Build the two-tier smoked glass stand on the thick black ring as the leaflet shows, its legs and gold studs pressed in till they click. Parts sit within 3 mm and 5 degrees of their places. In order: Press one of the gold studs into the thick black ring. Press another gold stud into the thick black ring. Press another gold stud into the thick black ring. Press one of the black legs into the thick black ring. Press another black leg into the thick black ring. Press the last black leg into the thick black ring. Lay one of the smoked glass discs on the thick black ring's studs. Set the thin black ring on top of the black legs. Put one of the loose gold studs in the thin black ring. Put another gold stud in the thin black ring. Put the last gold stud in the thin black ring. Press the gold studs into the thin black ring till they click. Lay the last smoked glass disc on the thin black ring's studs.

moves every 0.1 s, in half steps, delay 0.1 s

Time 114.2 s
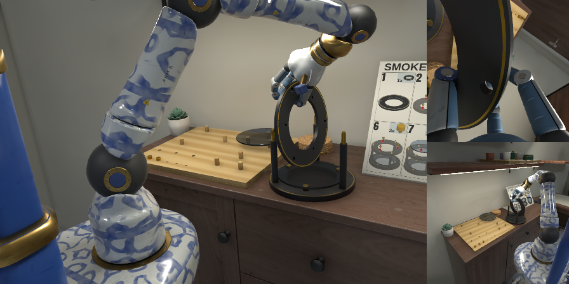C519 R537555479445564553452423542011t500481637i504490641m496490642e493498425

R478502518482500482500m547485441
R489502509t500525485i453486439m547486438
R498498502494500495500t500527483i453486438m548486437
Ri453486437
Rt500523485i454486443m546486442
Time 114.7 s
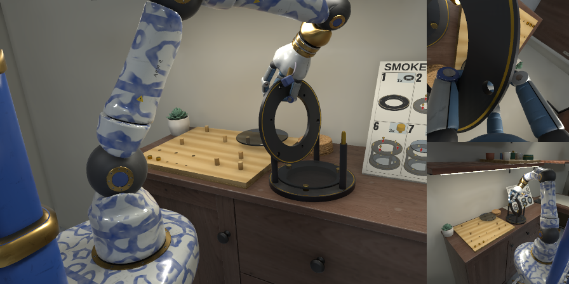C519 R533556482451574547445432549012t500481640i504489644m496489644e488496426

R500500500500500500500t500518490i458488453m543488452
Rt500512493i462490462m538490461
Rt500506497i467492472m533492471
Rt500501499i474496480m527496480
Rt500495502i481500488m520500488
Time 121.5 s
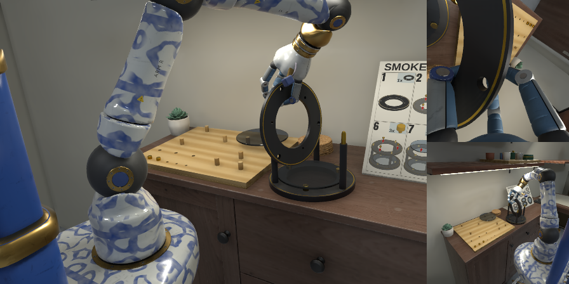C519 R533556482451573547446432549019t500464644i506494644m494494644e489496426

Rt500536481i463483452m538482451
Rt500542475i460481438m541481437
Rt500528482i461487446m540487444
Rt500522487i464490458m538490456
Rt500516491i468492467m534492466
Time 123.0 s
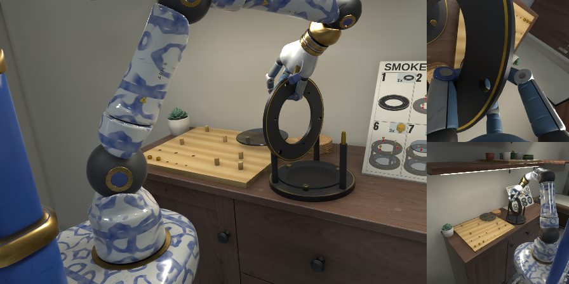C519 R537553481448569550449428547017t500478640i504488639m495487640e492497426

R531472493505508507500t500521488i464490459m537490457
R533470494505514507500t500516492i468492468m534492467
R535472494505518507500t500510495i472494476m530495475
R537474496504522504500t500505498i477497484m525498483
R536476498502524502500t500499501i483501491m519501490
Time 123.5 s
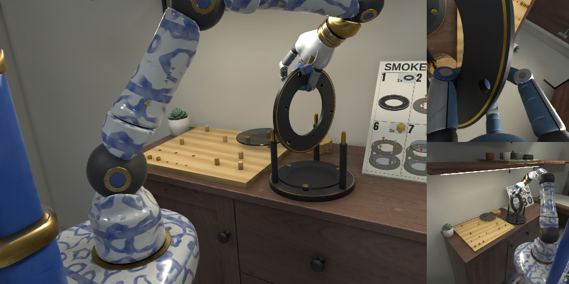C519 R545546480449563559459422548018t500477640i504487639m495486639e498500424

R532478498502526500500t500493503i490505498m512505497
R532484498500530500500t500487504i497508503m505509502
R530488499498532498500i497508502m504508502
R526492501498534498500t500514495i476493481m525493480
R522496502498536500500t500537481i463483452m538482451
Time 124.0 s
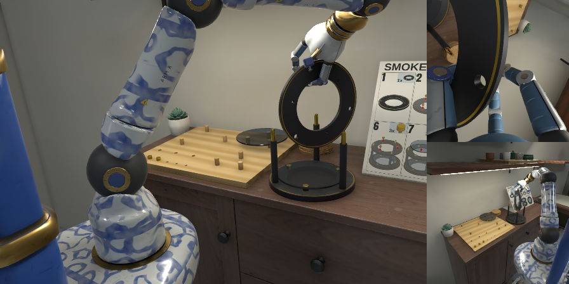C519 R555542480468561572475421556018t500465644i505494643m494494644e495498422

R518498504498536500500t500543474i460481438m541481437
R514498504498536498500t500528482i461487446m540487445
R514498502498538498500t500522487i464490459m537490457
R514496500498538500500t500516491i468492468m534493466
R514498500498536500500t500511495i472495476m530495475
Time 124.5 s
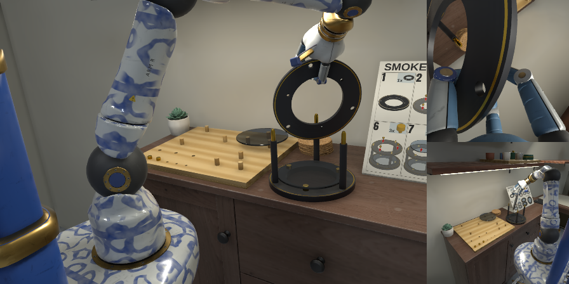C519 R560542481493561579495421561018t500478640i504487638m495486639e485493420

R512498499498534500500t500505498i477497484m525498483
R510496501498534500500t500499500i483501491m519501490
R506496503496532500500t500493502i490505497m512505496
R500498502496530500500t500488504i497509503m505509502
R491498505498526500500m504508502
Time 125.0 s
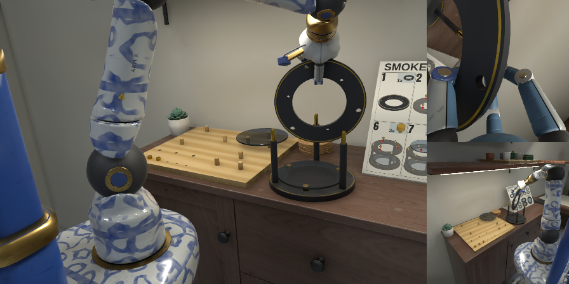C519 R563542482515561578512421560019t500472642i505490641m494489641e476490419

R485498506498524500500t500514495i476494481m525494480
R475498511498520500500t500536481i463483453m538482452
R466498514496518500500t500542474i460481439m541481437
R457498521496512500500t500528482i461487447m540487445
R449496527498508500500t500521488i465489459m538490457
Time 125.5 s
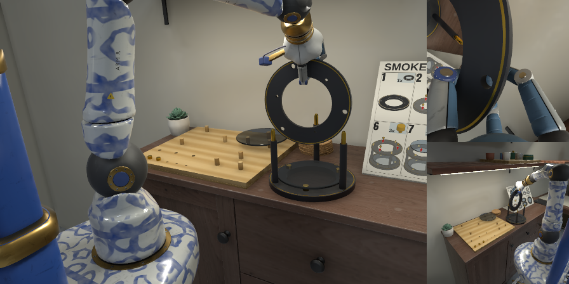C519 R558542485530561573523421557017t500478639i503488638m494486639e464487417

R442496530t500516491i469492468m534492466
R436498531498502502500t500510495i473494477m530495475
R434498535t500504498i478497484m525498483
R434498537t500499500i484500491m519501490
R433498539t500493503i490504498m512505497
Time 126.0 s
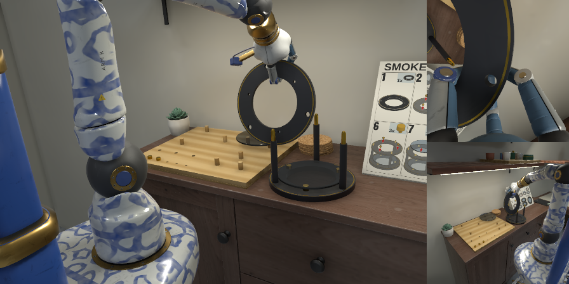C519 R542542494532561572525421556018t500476641i504488639m494487640e452486413

R433498543t500487504i497508503m505509502
R435498543t500489504i497508503m504508502
R435498543t500514495i477494481m525494480
R435496541t500537481i463483453m539483452
R433498541t500543473i460481438m541481437
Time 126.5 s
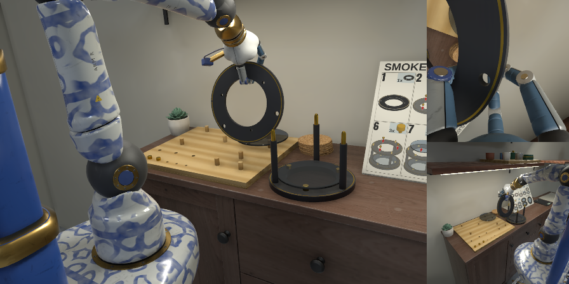C519 R525542505532561572525421556017t500471643i504492641m494491642e444487410

R435500543t500528482i461487447m540487445
R439500546498502500500t500521487i465489458m538490456
R441500544498504500500t500516491i469492468m534493466
R441502544500508502500t500510495i473494477m530495475
R443504546500512502500t500504498i478497484m525498483
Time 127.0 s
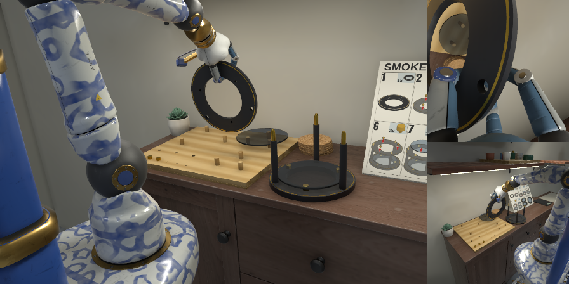C519 R509543517534561571526421556017t500478640i503488638m494486639e438488410

R444506548498514502500t500499500i484500491m519501490e460508536
R446508548498516502500t500493503i490504498m513505497e451512545
R448508549498518502500t500487504i497508503m505509502e442518552
R448510549498520502500t500490504i498508503m505509502e433526559
R448512549498522504500t500514495i477494481m525494480e426536566
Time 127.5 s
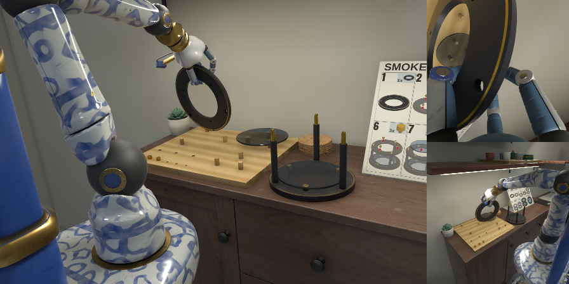C519 R495545530544562565534421552019t500466644i505493643m493492643e427490419

R450514549498522504500t500537481i463483453m539483452
R453514547496522504500t500543473i460481438m541481437
R455514545496522504500t500528481i461487446m540487445
R459514544498524504500t500522487i465489459m538490457
R464514538498522504500t500516491i469492468m534493466
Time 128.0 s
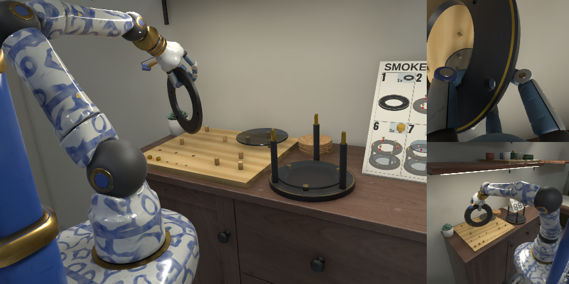C519 R482550543557564552547423544017t500478640i503488638m494486639e405506441

R468512533497522506500t500510495i473494477m530495475
R475510527497522506500t500504497i478497484m525498482
R479510526498520504500t500499500i484500491m519501490
R483510522498518504500t500493503i490504498m512505497
R488508517498516504500t500488504i497508503m505509503
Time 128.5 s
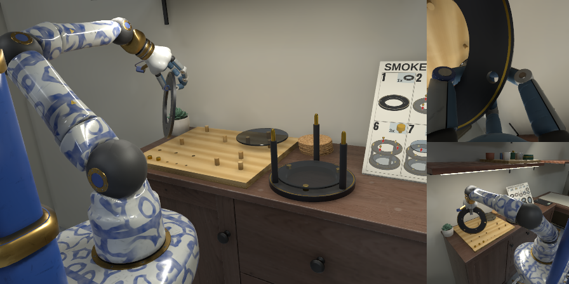C519 R475554551564567539557425535020t500473642i504489640m494487640e399519454

R493506511498514504500t500489503i498508503m505509502
R497506506498512504500t500513494i477494481m525494480
R500504504498508504500t500536481i463483452m538483451
R500500502500504502500t500544473i460480438m541481437
R500498500500502502500t500532481i463482447m538491451
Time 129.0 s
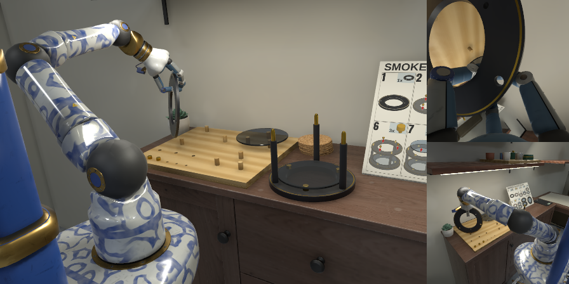C519 R475556553566568532561427530015t500475640i496497639m500484637e399523459

Rt500529485i470478455m532492462
Rt500503502i498498506m489514535
Rt500493509i507504521m477519551
Rt500494508i504501513m481517541
Rt500496504i499494498m492512515
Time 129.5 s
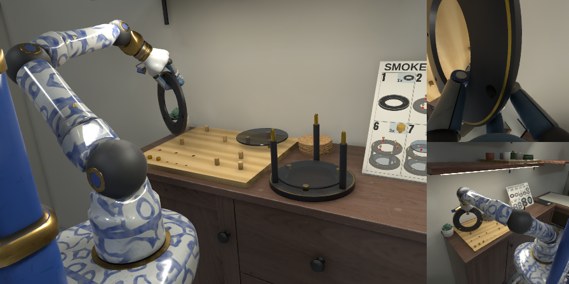C519 R475556553566568532561427530028t500494635i477492628m526476620e399523459

Ri494489487m504506497
R500496496t500504498i489486480m508504491
Rt500510494i486485476m509503491
Rt500513491i485485473m510503491
Rt500512492i485486474m507504498
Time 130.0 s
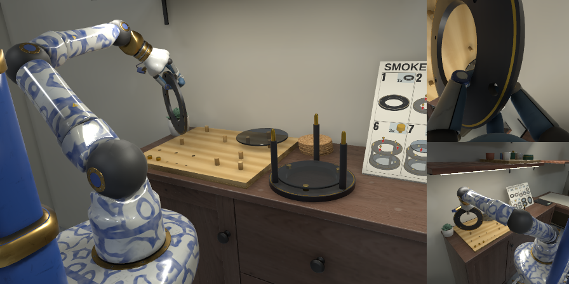C519 R475556552566568532561427530031t500497633i474490624m530475611e399523459

Rt500507496i488488479m502506506
Rt500503500i490489484m500508510
Ri491490485m499508509
Ri491490483m501508505
Rt500509496i492490484m500508505
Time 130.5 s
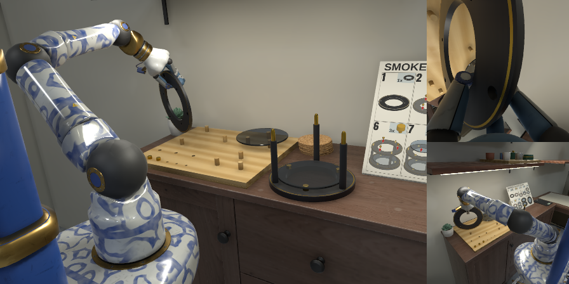C519 R475556552566568532561427530033t500501632i471489623m532473612e399523459

Rt500505499i496492491m496510510
Rt500499503i500494498m492513516
Rt500493506i504497503m488515520
Rt500489507i508498507m485516523
Rt500488507i511499509m482517524
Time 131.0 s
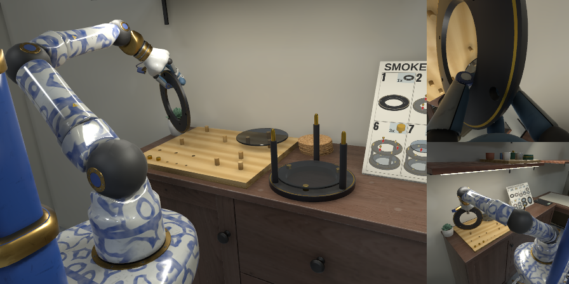C519 R475556552566568532561427530026t500496638i477494631m527478620e399523459

Rt500487506i513500509m481517521
Rt500486506i520506512m474519521
Rt500503504i525507508m470520516
Rt500504502i523506504m472519511
Rt500509499i514504500m480515506
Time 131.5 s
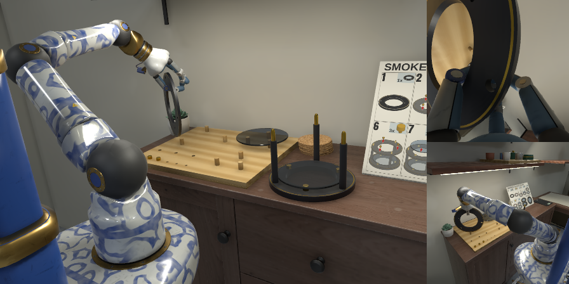C519 R475556552566568532561427530006t500482647i501507647m503494641e399523459

Rt500508496i507500499m488510504
R500500500500500500500i504500501m496506502
Rt500505497i502499501m499503501
R500498498
R500496498
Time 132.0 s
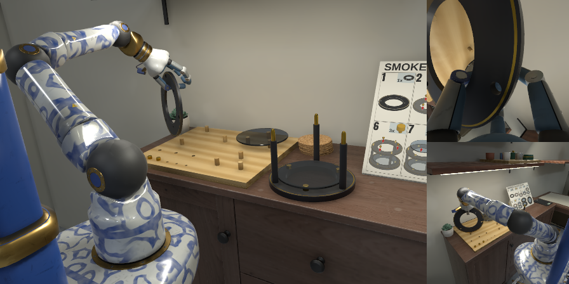C519 R475556552566568532561426530011t500489644i513508647m487507647e399524459

Rt500501499
hold
Rt500499501
Rt500499501
Rt500499501
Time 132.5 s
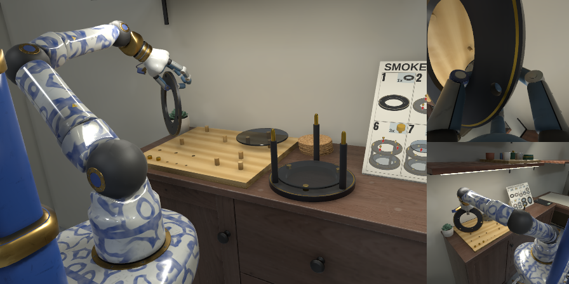C519 R475556552566568532561426530012t500488645i513507647m487508647e399524459

Rt500500501
Rt500500501
hold
Rt500501500
hold
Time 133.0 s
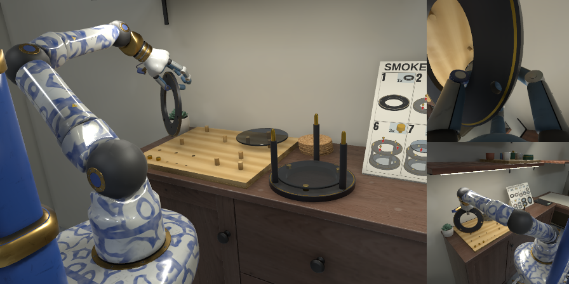C519 R475556552566568532561426530014t500485647i513507647m487508647e399524459

hold
hold
hold
hold
hold
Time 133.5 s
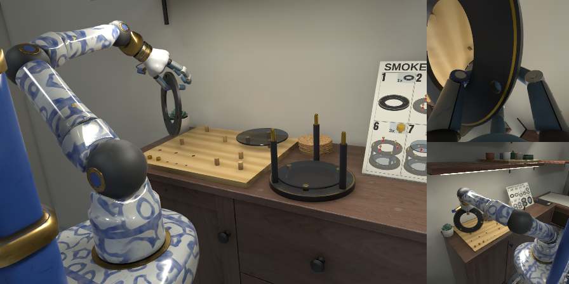C519 R475556552566568532561426530014t500485647i513507647m487508647e399524459

hold
hold
hold
hold
hold
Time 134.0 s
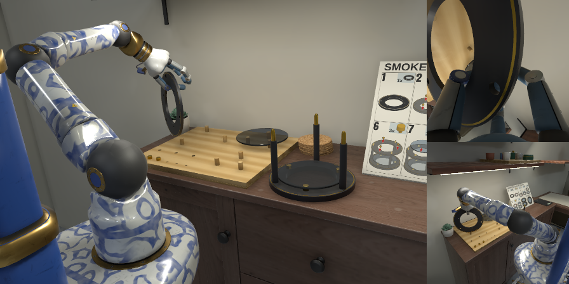C519 R475556552566568532561426530014t500485647i513507647m487508647e399524459

Rt500502499
hold
hold
hold
hold
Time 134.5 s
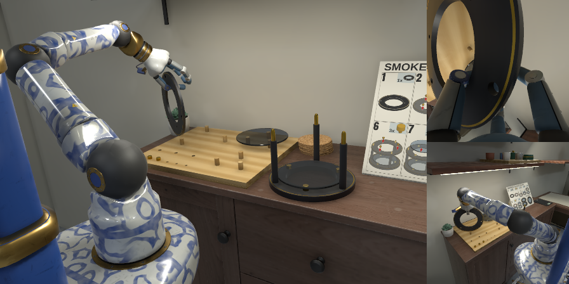C519 R475556552566568532561426530014t500485646i513507647m487508647e399524459

hold
hold
hold
hold
hold
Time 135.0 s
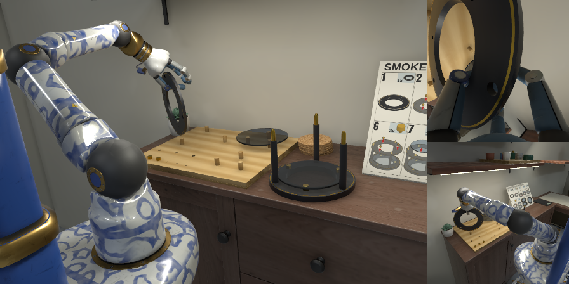C519 R475556552566568532561426530014t500485646i513507647m487508647e399524459

hold
hold
hold
hold
hold
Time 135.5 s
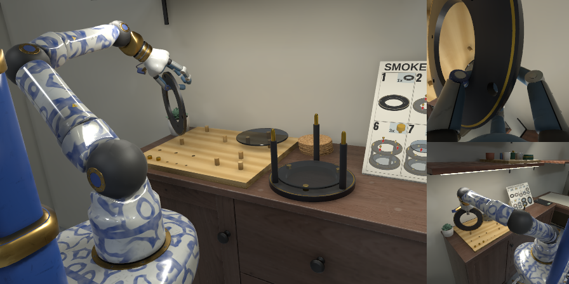C519 R475556552566568532561426530014t500485646i513507647m487508647e399524459

hold
hold
hold
hold
hold
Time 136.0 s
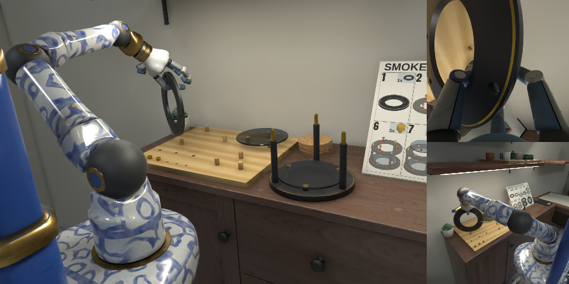C519 R475556552566568532561426530014t500485646i513507647m487508647e399524459

Rt500501500
R496502498
R493510493
R489518491500500504500
R489524491
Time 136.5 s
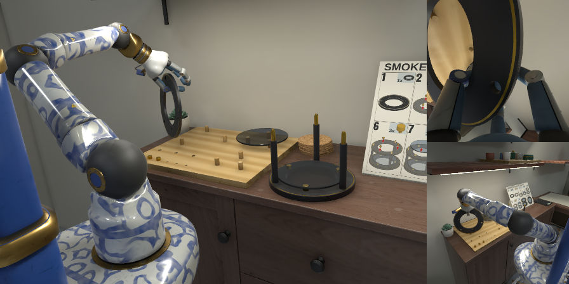C519 R473558551566568532561427530014t500484647i513507647m487508647e398524458

R491528493t500502499
R494528495
R498520498t500503499
R500514498
R504508500
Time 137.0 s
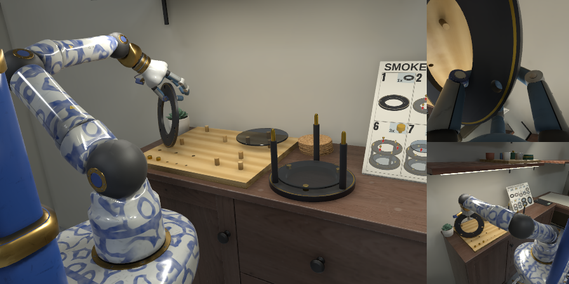C519 R472565551566568532562427530014t500485647i513507647m487508647e396526457

R511502505
R521500510
R531500513
R540504518t500501500
R546508521498500504500
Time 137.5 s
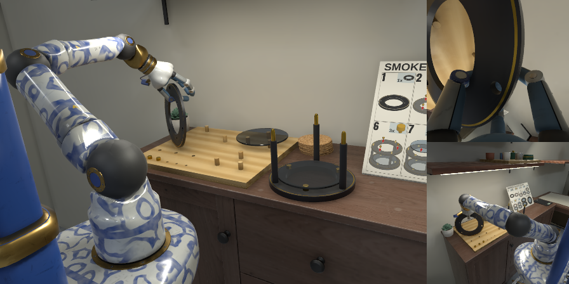C519 R477566553566568532562427530013t500486646i513507647m487508647e398526460

R550512524497500506500
R555516526497500506500
R555522526497500508500
R552526524497500512500t500500499
R546528521494498513500
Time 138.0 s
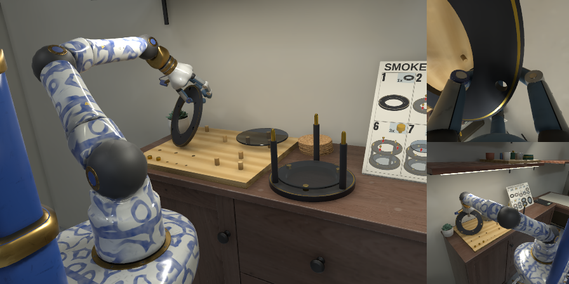C519 R491571560562573529566431531014t500485647i513507647m487508647e409526471

R540530518494498515500
R534532516494500517500t500502500
R531530513492500517500
R525528511492500515500
R519524506494500513500
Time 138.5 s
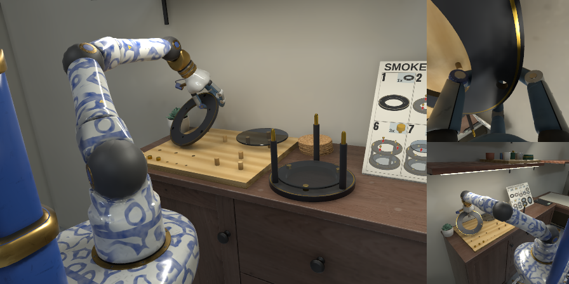C519 R501581565551583524575444536014t500484647i513507647m487508647e425528481

R512516503497500510500
R504506500497498506500t500503499
hold
R500496500500500502500
Rt500502499
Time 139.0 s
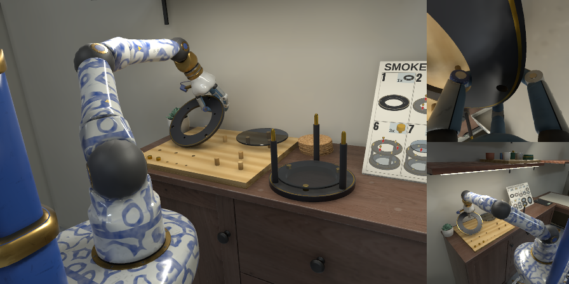C519 R502583565547585523577448537014t500485647i513507647m487508647e429528482

hold
hold
hold
hold
Rt500501499
